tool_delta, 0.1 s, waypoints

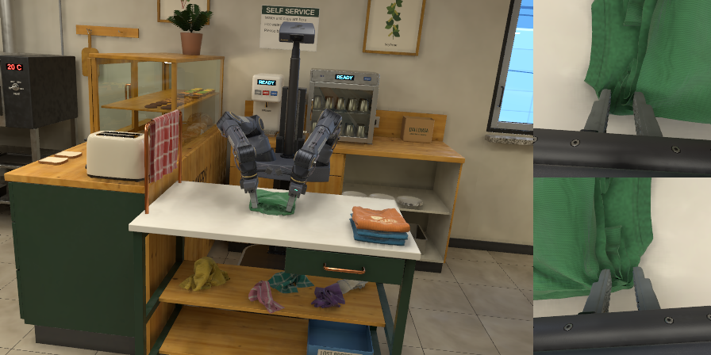R -11 638 1887, 22 97 10, -8 12 -99, 26. L 134 640 1876, -20 97 14, 9 -13 99, 26. Base. Camera 1452, 2 27 96, 100 -6 0

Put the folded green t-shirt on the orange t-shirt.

R500512498495500499500 L500489498505500501501 B500500500
